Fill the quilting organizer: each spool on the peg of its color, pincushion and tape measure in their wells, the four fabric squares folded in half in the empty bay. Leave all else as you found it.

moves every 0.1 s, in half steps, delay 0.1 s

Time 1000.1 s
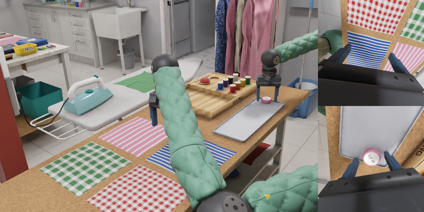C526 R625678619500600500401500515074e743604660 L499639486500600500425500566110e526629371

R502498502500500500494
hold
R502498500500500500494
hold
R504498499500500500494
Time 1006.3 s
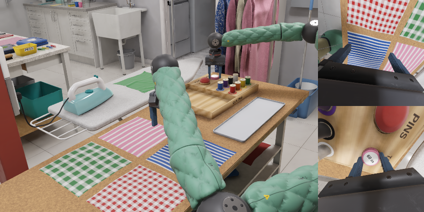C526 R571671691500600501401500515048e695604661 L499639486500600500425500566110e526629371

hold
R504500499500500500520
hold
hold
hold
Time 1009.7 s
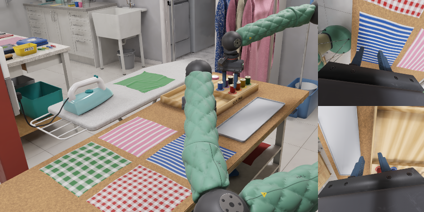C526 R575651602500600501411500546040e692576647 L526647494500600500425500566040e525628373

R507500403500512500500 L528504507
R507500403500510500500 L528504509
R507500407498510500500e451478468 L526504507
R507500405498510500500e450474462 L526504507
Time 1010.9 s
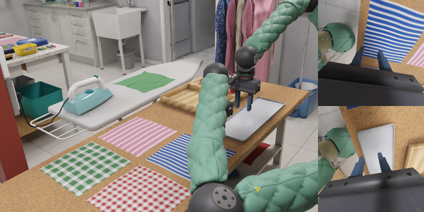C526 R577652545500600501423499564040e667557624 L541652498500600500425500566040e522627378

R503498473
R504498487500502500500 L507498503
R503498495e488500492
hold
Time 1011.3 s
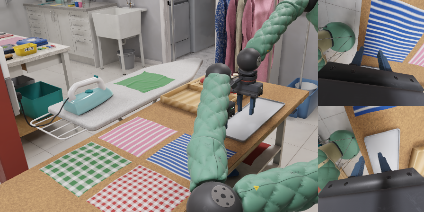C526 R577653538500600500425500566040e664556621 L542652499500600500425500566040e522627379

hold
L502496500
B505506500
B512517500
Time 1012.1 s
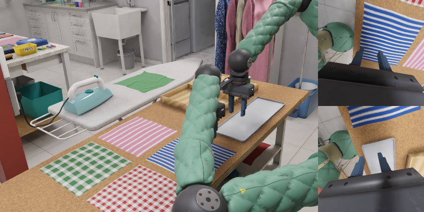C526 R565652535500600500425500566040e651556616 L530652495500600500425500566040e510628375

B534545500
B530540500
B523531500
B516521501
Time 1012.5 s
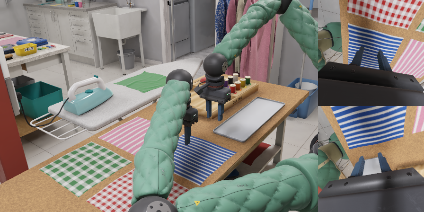C526 R545653530501600501425500567040e631555611 L510653490501600500425500566040e488627370

hold
hold
hold
hold
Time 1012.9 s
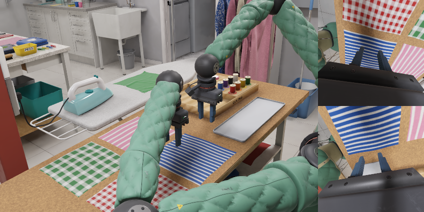C526 R537653527500600501425500566040e625555610 L502653488500600500425500566040e482627368

hold
hold
hold
hold
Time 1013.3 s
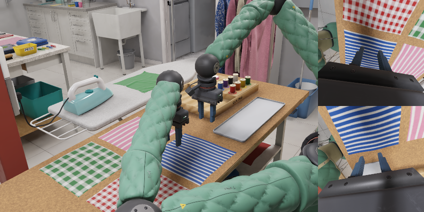C526 R537653527500600500425500566040e624555609 L502653488500600500425500566040e482627368

R504498501 L504496501
R502504502 L502504500
R502512500 L502512500
R502520500 L502520502
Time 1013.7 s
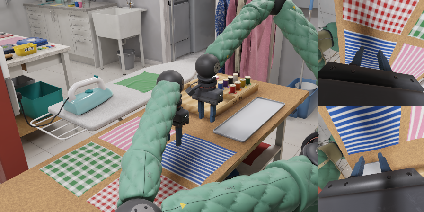C526 R537653528500600500425500566040e624556609 L502653488500600500425500566040e482628368

R504528501 L503528504
R505540505 L505540503
R505550505 L507550505
R505558505e470524503 L505556505
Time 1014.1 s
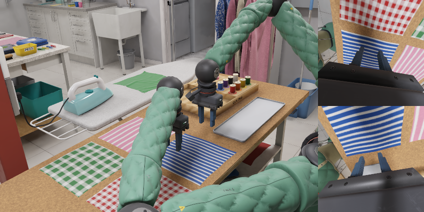C526 R537659528500600500425500566040e621558610 L502659488500600500425500566040e482630367

R505560503e468524502 L503558506
R505558503e470524503 L503556504
R505552503e470526505 L505552503
R505544505e474524505 L505546503
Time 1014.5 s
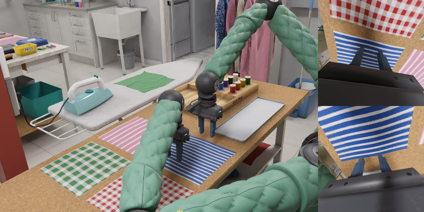C526 R538671529500600500425500566040e617562611 L502671489500600500425500566040e482634367

R505536503e476522504 L505536503
R504526501e480518504 L503524504
R502516502e484514503 L502514502
R502506502e488510502
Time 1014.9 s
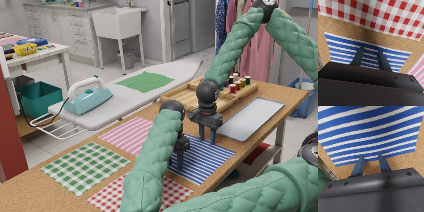C526 R538680529500600500425500566040e613565611 L503680490500600500425500566040e482637367

Re490510502 L504500501
hold
hold
hold
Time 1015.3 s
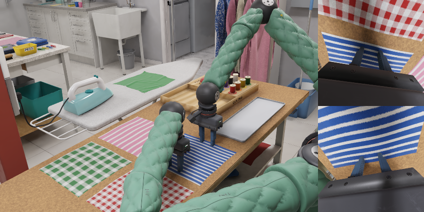C526 R538681530500600500425500566040e613565611 L503681490500600500425500566040e482637367

R502500500 L502498500
hold
R502502500 L502500500
L502502500
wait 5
R502502500498500500490 L502500500498502500490
R502502500498500500490 L502500500498502500490
R502500500500500502490 L502502502500500502490
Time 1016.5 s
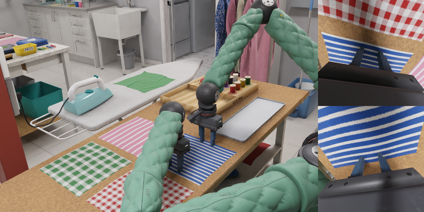C526 R538681530500600500425500566040e613565611 L503681490500600500425500566040e482637367

R504500499500500500490
R504500499500500500490 L504500499500500500490
R502502502500500500490 L502500500500500500490
R502502502500500500490 L502500500500500500490
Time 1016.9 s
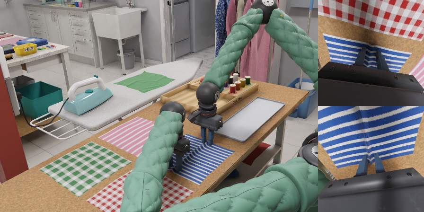C526 R538681529500600500425500566020e613565611 L503681490500600500425500566027e482637367

R504502499500500500494 L502500502500500500490
R504500499500500500494 L502502502500500500491
L502500502500500500494
R502502502
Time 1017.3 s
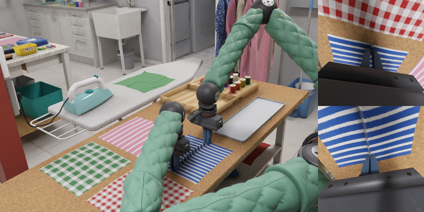C526 R538681529500600500425500566002e613565611 L503681490500600500425500566008e482637367

hold
L502502500
hold
hold
L502500502
R502500502
hold
R502502502
hold
L502502500
hold
hold
L502500502
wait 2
R502500502
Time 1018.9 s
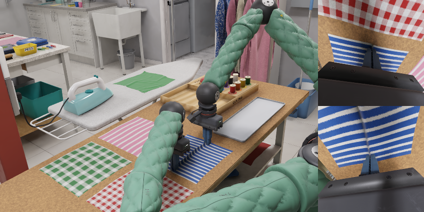C526 R538681529500600500425500566002e613566612 L503681490500600500425500566002e482638367

L502502500
R502502502
L502500502
hold
hold
L502502502
hold
hold
L502500500
hold
hold
R502500502
L502502502
R502502502
L502500502
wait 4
L502502502
hold
L502500502
hold
hold
R502500502
hold
R502502502 L502502502
hold
L502500502
hold
hold
R502496502 L502496502
R502490502 L502490502
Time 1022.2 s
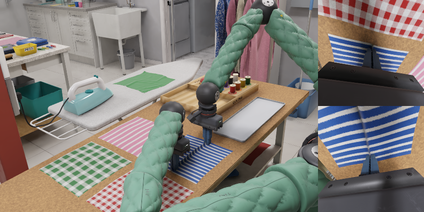C526 R538681529500600500425500566002e613566612 L503681490500600500425500566002e481638367

R502480500 L502478500
R504470499 L504468499
R504460499 L504460499
R504454499 L504454499
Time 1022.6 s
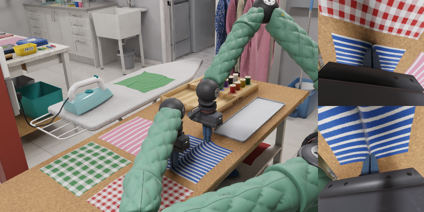C526 R538677530500600500425500566002e615565612 L503677490500600500425500566002e482637367

R502448500 L502448500
R502448500e514486497 L502446502
R502446502 L502446502
R504444499 L504444499
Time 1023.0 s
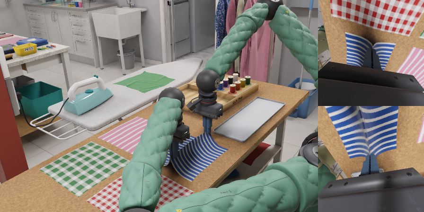C526 R538667530500600500425500566002e619561612 L503667490500600500425500566002e481634368

R504446499 L504444499e498482511
R502444500 L502444502e498478511
R502446502 L502446502
R502446502 L502444500
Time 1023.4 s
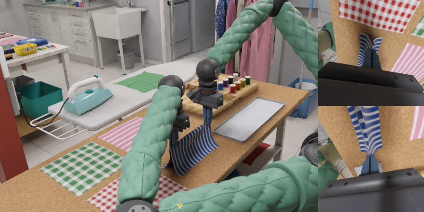C526 R538656529500600500425500566002e624558611 L503656490500600500425500566002e481630370

R504448499 L504446499
R502450500e509488494 L502450500
R502456500 L502458500
R502464500 L504464499
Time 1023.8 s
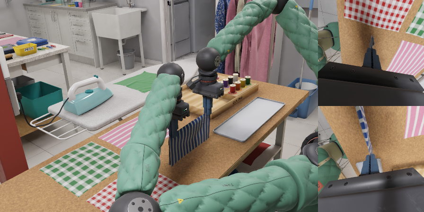C526 R538646530500600500425500567002e627555611 L503646490500600500425500566002e481626371

R504474499 L504474501
R502482502 L502482502
L502490502
hold
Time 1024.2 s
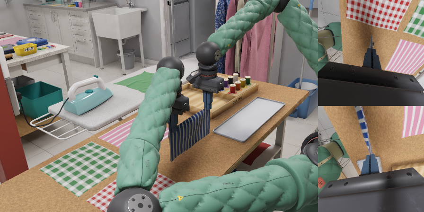C526 R538642529500600500425500566002e629554610 L503642490500600500425500566002e480624373

hold
hold
hold
hold
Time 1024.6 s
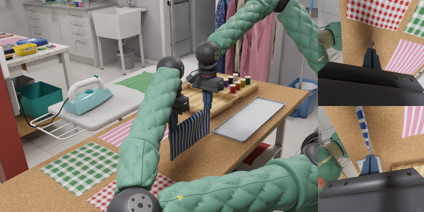C526 R538642529500600500425500566002e629553610 L503642490500600500425500566002e480624373

hold
hold
R505496503500502500500 L503496506500502502500
R508496509500504500500 L502496512500504502500
R513496514500506500500 L502496522500506500500
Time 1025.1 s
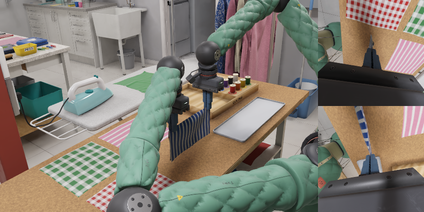C526 R538642530500600500426500567002e630553611 L503642491500600500426499567002e480624373

R516496519500510502500 L502496532500510500500
R517496525500514502500 L502496542500514500500e484494544
R520496529500516500500 L501496551500516500500e483488552
R525496534500518500500 L499494561500518500500
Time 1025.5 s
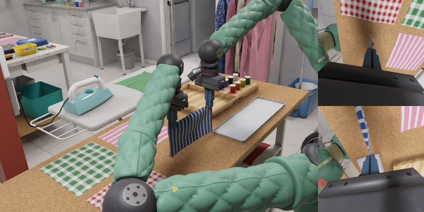C526 R541641534499600500431500573002e634553612 L503641498500600500431500573002e478623379

R526496540500520500500e531500515 L500494569500520500500
R526494544500522500500 L502494577500522500500
R528494544500524500500 L503496581500524502500
R528496544500524500500 L503496581500524502500
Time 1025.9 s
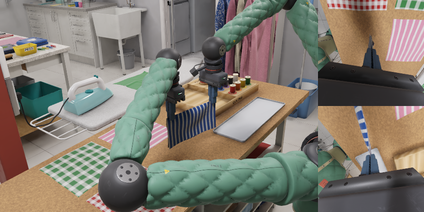C526 R545641541500600500441500581002e642552615 L502641510500600500441500581002e474620393

R526494544500524500500 L503494583500524500500
R524494544500524500500e532502510 L505492582500524500500
R524494542500526500500 L505494584500526502500
R524494540500526500500 L507494582502526502500e497482582
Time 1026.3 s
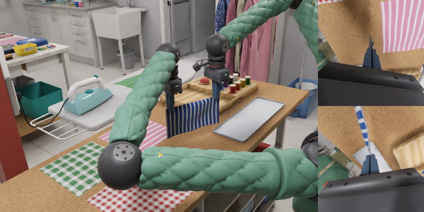C526 R550640551500600500457500591002e651552618 L502640529500600499458501591002e471619410

R524494542502524500500 L507494584502524500500e504464575
R524496542502524500500 L507494584500524500500e504468579
R522496543500524500500 L509494584500524502500e504484587
R520494543500524500500 L510496586500524502500e504494589
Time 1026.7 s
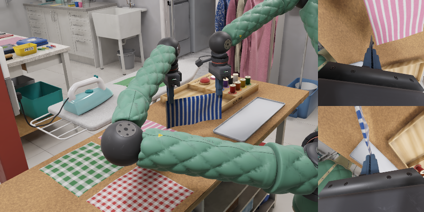C526 R554640560500600500474500597002e660552620 L503640546500600499474501597002e471612426

R520496541500522500500 L511496583502522500500
R519494539500522500500 L513496583502522500500
R520496541500522500500 L515494583500522500500
R518496541500524500500 L517496582500522502500
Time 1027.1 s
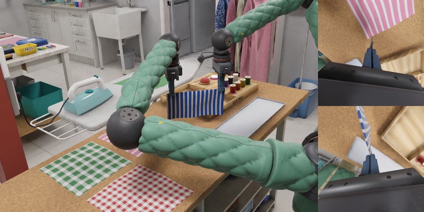C526 R558639569500600500490500600002e667553622 L505639564500600500490500600002e472611443

R518496541502522500500e520524523 L517496582500522502500e514500587
R518496541502522500500e516536534 L517496582502522500500e520500586
R516496542500522500500e518536531 L517494582502522500500e522502585
R516496542500522500500e520524521 L519496582502522500500e524506587
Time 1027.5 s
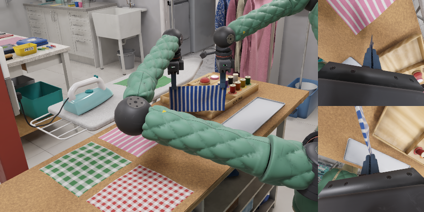C526 R561639578500600500506500600002e674557626 L508639581500600500506500600002e476610460

R515496540500522500500 L521496580500522502500e528506588
R515496540502520500500e516528523 L522496577500522502500e530504586
R515498540502520500500e512544534 L522496577502520502500e534506583
R514498542500520500500 L523498579502520500500e536506585
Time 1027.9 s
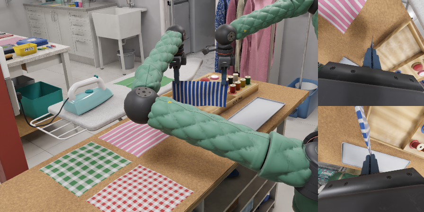C526 R564639587500600500521500598002e680561629 L513639598500600499522501598002e481610477

R514498542500520500500 L523500579500520500500e539508582
R514496542500520500500 L524498577500520500500e541510582
R514496542502520500500e515534524 L526496575502520500500e546508583
R514496544502520500500e514550532 L528496576502520500500e550506582
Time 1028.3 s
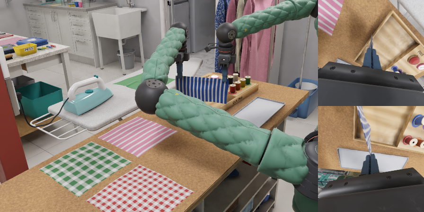C526 R567639596500600500535500594002e686567633 L517639615500600499535501594002e489610492

R514500544500518500500e513546528 L528500576502518502500
R513498546500520500500 L531498578502518502500
R512496545500520500500 L530496574500518502500
R512496543502518500500 L529498572500518500500
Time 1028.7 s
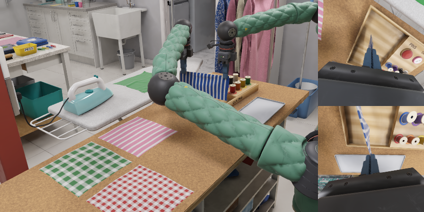C526 R570639605500600500546500589002e691574638 L523639629500600500546500589002e499609507

R512498543502518500500e511530516 L530498574502518500500
R512498545500518500500e511546524 L530498576502520500500
R511500547500518500500e510542523 L530498574502520502500
R511498547500518500500e508526513 L531498572500518502500
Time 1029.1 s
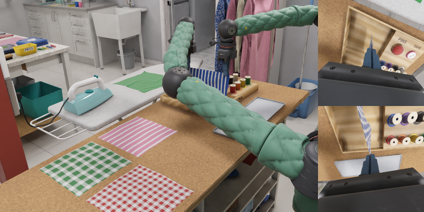C526 R572639616500600500559500581002e696579640 L529639647500600499559500581002e512610522

R510500541500518500500 L530498566502516502500
R508506533500516500500 L526506552502514502500
R505516526502512500500 L517516540502512500500
R502524512 L510526521
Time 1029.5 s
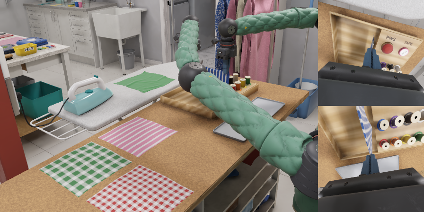C526 R574641625500600500568501573002e699583642 L535641660500600500568500574002e527611535

R500526502 L505526507e527520524
R500520498 L500520498
R499510496 L499508496
R501502496 L501504496
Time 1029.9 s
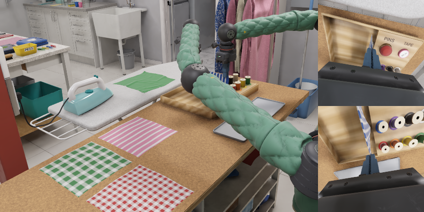C526 R574646626500600500569500572002e699585643 L536646663500600500569500573002e529613537

L501500496
hold
hold
hold
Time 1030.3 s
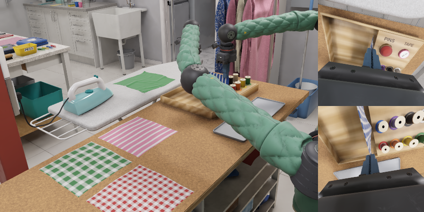C526 R574647626500600500569500572002e699586643 L536647663500600500569500573002e529614537

hold
R499496496 L499496494
R497496494 L497496492
L496496491
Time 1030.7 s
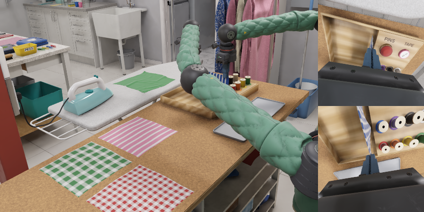C526 R574647626500600500569500572002e699586643 L536647662500600500569500573002e529614537

hold
hold
hold
hold
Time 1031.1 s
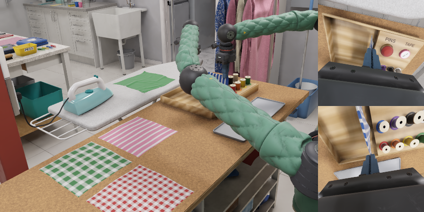C526 R574647626500600500569500572002e698586643 L535647662500600500569500573002e528614536

hold
E496499
E476497
E445495
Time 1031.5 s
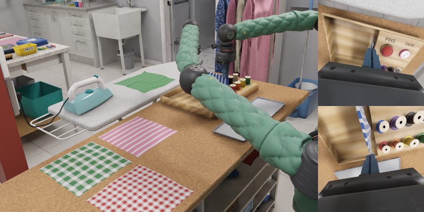C526 R574647626500600500569500572002e698586643 L535647662500600500569500573002e528614536

E413492
E394490
R501496496 E396490
E421492
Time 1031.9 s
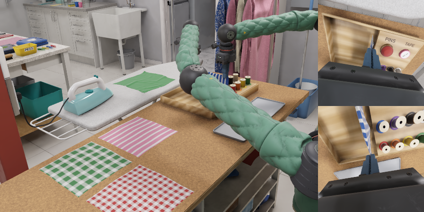C526 R574647626500600500569500572002e698586643 L535647662500600500569500573002e528614536

hold
hold
hold
hold
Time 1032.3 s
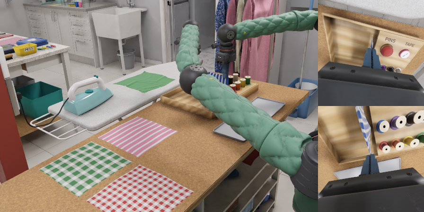C526 R574647625500600500569500572002e698586643 L535647662500600500569500573002e528614536

hold
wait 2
R499502496 L502502496
R497506494 L500506494
R495514491501500499500 L495512491501500499500
